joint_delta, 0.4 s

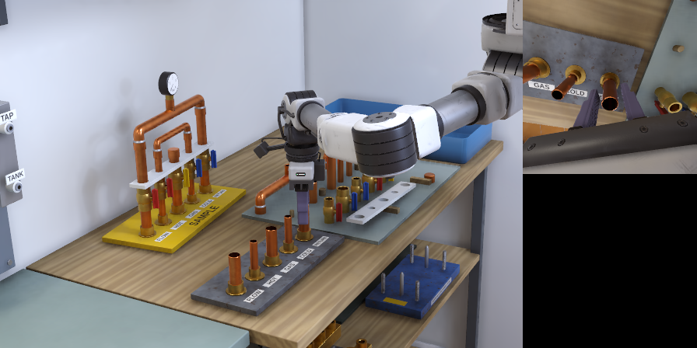R joints -78 85 99 123 99 86 109, 623 109 68, 0 0 -100, 42 -91 0, 35. Torso joints 682. Base. Camera -157 1541 756, 49 -80 -34, -86 -51 -4

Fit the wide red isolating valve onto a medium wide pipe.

R507531449514447526486500 B500500500
